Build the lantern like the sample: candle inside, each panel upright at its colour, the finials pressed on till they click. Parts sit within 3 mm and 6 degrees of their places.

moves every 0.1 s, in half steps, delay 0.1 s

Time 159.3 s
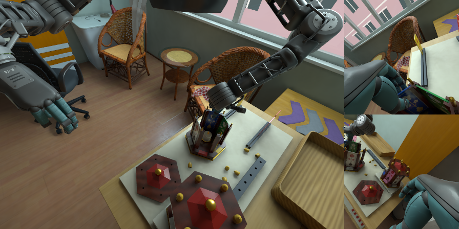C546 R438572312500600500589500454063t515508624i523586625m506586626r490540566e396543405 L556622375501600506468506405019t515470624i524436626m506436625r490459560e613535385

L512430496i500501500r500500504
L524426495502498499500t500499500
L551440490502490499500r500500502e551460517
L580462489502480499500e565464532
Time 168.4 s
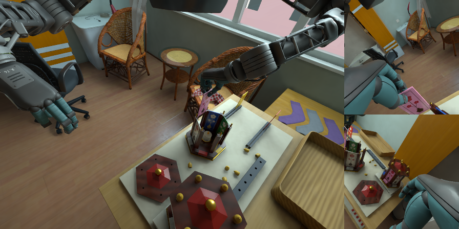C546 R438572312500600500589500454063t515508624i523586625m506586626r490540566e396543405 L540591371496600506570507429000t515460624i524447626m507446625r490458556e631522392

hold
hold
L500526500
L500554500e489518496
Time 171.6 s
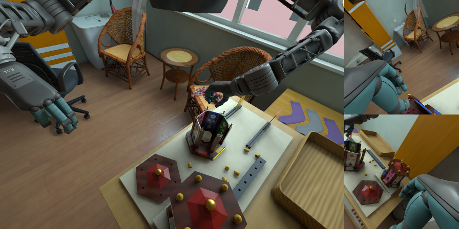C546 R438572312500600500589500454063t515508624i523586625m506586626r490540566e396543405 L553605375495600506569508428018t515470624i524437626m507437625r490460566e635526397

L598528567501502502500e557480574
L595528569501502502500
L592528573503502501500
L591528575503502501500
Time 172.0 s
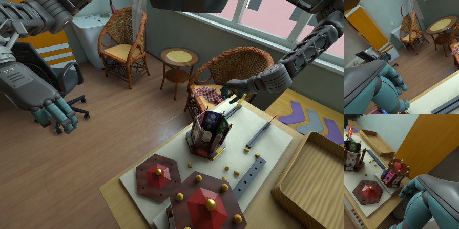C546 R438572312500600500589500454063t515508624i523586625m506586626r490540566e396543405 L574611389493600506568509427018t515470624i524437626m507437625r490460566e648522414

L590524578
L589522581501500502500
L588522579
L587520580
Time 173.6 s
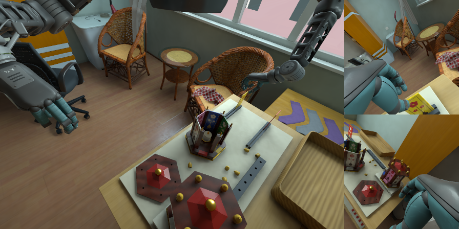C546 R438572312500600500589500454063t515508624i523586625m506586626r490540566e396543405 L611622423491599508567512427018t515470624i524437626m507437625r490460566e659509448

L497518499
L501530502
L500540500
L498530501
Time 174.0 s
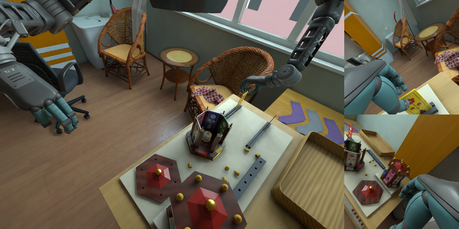C546 R438572312500600500589500454063t515508624i523586625m506586626r490540566e396543405 L611627423491599509567512426018t515470624i524437626m507437625r490460566e659512445

hold
hold
hold
L499500498t500495500i500506500m499505500
L499502498497498499500
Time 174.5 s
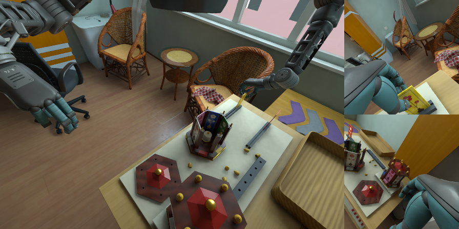C546 R438572312500600500589500454063t515508624i523586625m506586626r490540566e396543405 L611630423491599508567512426018t515470624i524437626m507437625r490460566e658514443

Lt500495500i500506500m500505500
Lt500495500i500507500m500505500
Lt500495500i500506500m500505500
Lt500495500i500506499m500505500
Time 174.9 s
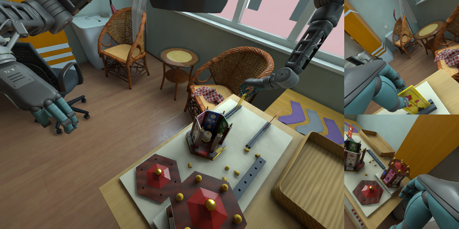C546 R438572312500600500589500454063t515508624i523586625m506586626r490540566e396543405 L610630423492599507567511427006t515464624i524444626m506443625r490460566e658514443

Lt500498500i500503499
Lt501493497i499505498m500502498r500500499
Lt501486495i498507497m500504497r500500497
L500498500t502482493i497510496m499506496
L500488500r500500497
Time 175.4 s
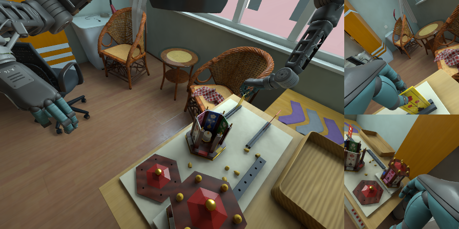C546 R438572312500600500589500454063t515508624i523586625m506586626r490540566e396543405 L611630423492599507567511427000t515461624i525448626m506447625r490460565e658514443

L500476500m499507497r500500497
L499470498i497510496
L500470496r500499497
L496468479
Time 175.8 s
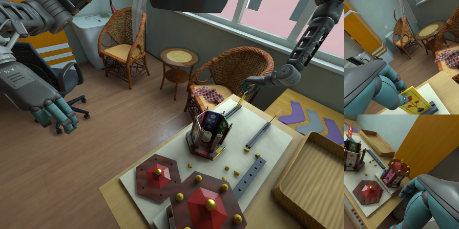C546 R438572312500600500589500454063t515508624i523586625m506586626r490540566e396543405 L610626423492599507567511427000t515461624i524448626m506447625r490460561e659512445

L490466458r500499497
L481456431
L474448412
L468444404r500499498
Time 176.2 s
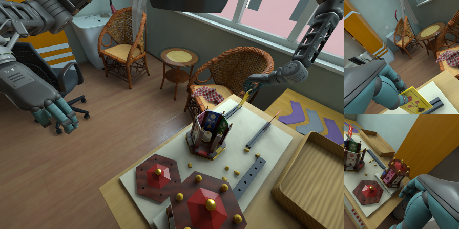C546 R438572312500600500589500454063t515508624i523586625m506586626r490540566e396543405 L608618414492599507567511427000t515461624i524448626m506447625r490459557e659511445

L465444403e492510448
L464444404e489504436
L462442405e485504434
L458442407e481510436
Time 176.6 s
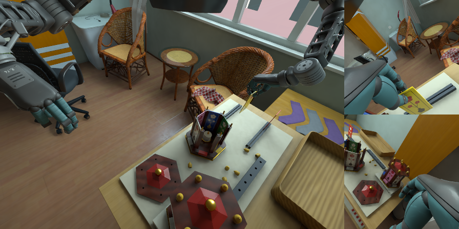C546 R438572312500600500589500454063t515508624i523586625m506586626r490540566e396543405 L601605393492599507567511427000t515461624i524448626m506447625r490458556e657513434

L453444410e478508433
L449444411
L446444413497502499500
L440446416
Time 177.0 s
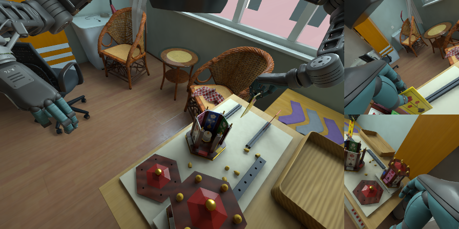C546 R438572312500600500589500454063t515508624i523586625m506586626r490540566e396543405 L591592374492599507567511427000t515461624i524448626m506447625r490458556e652514419

L432448418
L426452423
L423460431e446496427
L425478448499500498500e450496440
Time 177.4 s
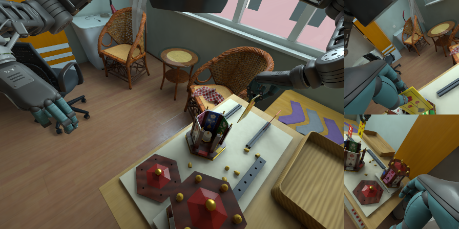C546 R438572312500600500589500454063t515508624i523586625m506586626r490540566e396543405 L576581356492599507566510426000t515461624i524448626m506447625r490458556e643515403

L436500465e457502454
L456522484
L477532494498500501500
L491524500
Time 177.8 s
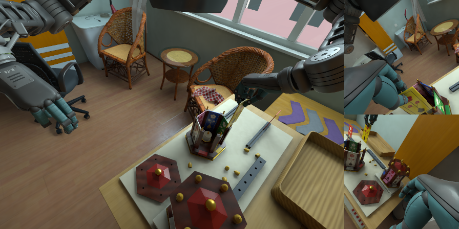C546 R438572312500600500589500454063t515508624i523586625m506586626r490540566e396543405 L563580348493600507566509426000t515461624i524448626m506447625r490458556e633516392

hold
hold
L502500499
L500502500500498500500
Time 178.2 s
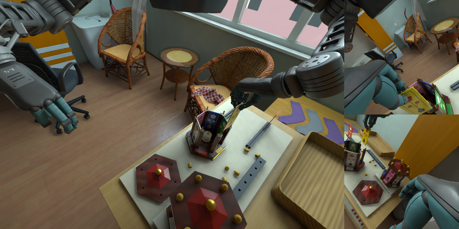C546 R438572312500600500589500454063t515508624i523586625m506586626r490540566e396543405 L562583348493600506566509426000t515461624i524448626m506447625r490458556e632517391

L498510501500494500500
L498518501498492501500
L498524501498494501500
L500522500
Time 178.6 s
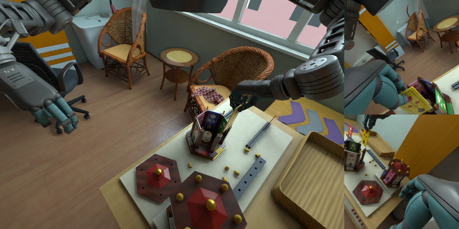C546 R438572312500600500589500454063t515508624i523586625m506586626r490540566e396543405 L561586348492600505569509429000t515461624i524448626m506447625r490458556e633518392

L500512500
L500504500
hold
hold
hold
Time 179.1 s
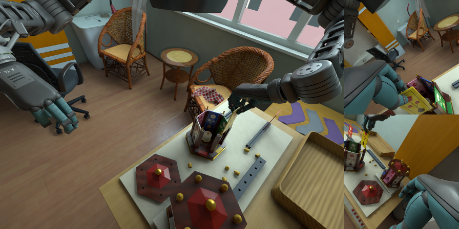C546 R438572312500600500589500454063t515508624i523586625m506586626r490540566e396543405 L561588348492600505570509429000t515461624i524448626m506447625r490458556e632519392

L500502500
L500506500
L500510500
L500512500
L500512500
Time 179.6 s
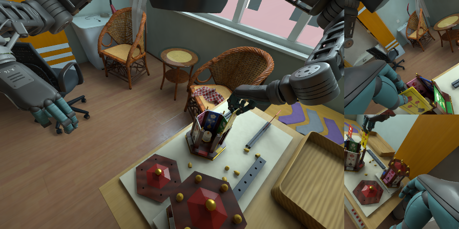C546 R438572312500600500589500454063t515508624i523586625m506586626r490540566e396543405 L561590348492600505570509429000t515461624i524448626m506447625r490458556e632520392

L500508500
hold
hold
hold
L498526501
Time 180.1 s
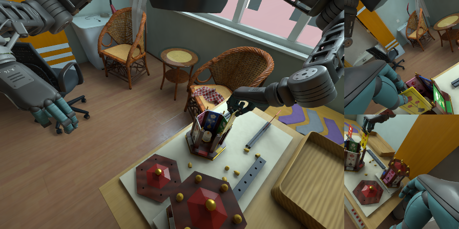C546 R438572312500600500589500454063t515508624i523586625m506586626r490540566e396543405 L561591348492600505570509429000t515461624i524448626m506447625r490458556e632521392

L498552501e488516495
L499564503500498500500e486520494
L500562500
L500564500
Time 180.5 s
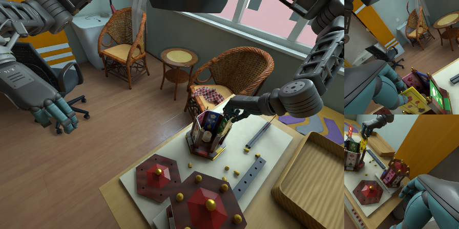C546 R438572312500600500589500454063t515508624i523586625m506586626r490540566e396543405 L561602348492600505570509429000t515461624i524448626m506447625r490458556e630524391

L501564502
L501564502
L500560500
L500548500e480518492
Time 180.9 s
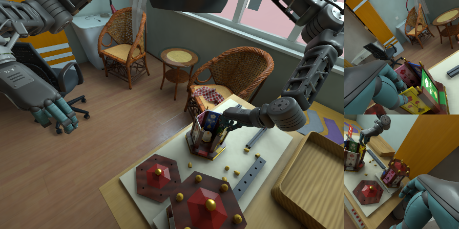C546 R438572312500600500589500454063t515508624i523586625m506586626r490540566e396543405 L561616348492600505570509430000t515461624i524448626m506447625r490458556e626531391

L500532500
L502514499
L500504500499502498500t503483493i497510496r500499500
L500500500
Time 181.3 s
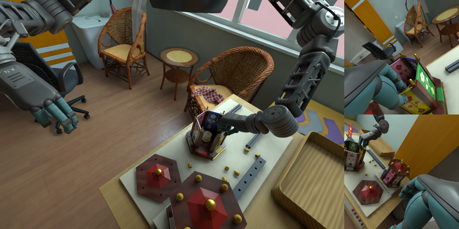C546 R438572312500600500589500454063t515508624i523586625m506586626r490540566e396543405 L561622348492600505570509430000t515461624i524448626m506447625r490458556e623534390

hold
Lt502487495i498508497m500505497
L500500500t501496499i499503499m500502499
L500502500t500501500i500499500m500499500
Lt500503500i500497500m500497500
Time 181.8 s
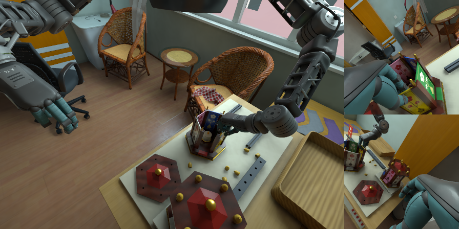C546 R438572312500600500589500454063t515508624i523586625m506586626r490540566e396543405 L561622348493600505570508429000t515461624i524448626m506447625r490457556e622534390

Lt500504500i500495500m500495500
Lt500509500i501486500m500491500r500502504
L500496500t500506500i500490499r500501505
L500474500i499495500r500501505
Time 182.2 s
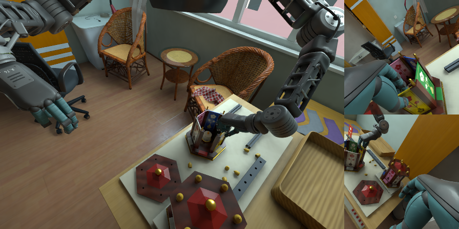C546 R438572312500600500589500454063t515508624i523586625m506586626r490540566e396543405 L561622348493600505570508429010t515466624i524442626m506441625r490457556e622534390

L502448499i499500500r500501506
L511434499
L524434504r500501504
L551448513e546464526
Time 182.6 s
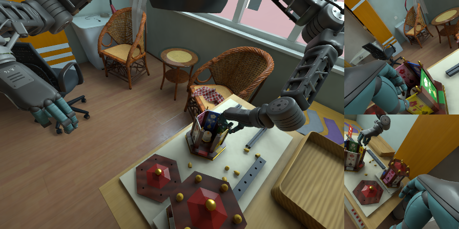C546 R438572312500600500589500454063t515508624i523586625m506586626r490540566e396543405 L562613348493600504570508429018t515470624i524437626m506436625r490459564e626530391

L578470522e552470537
L599492529e553482548
L609510535501502502500e548488552
L613524540e544490552
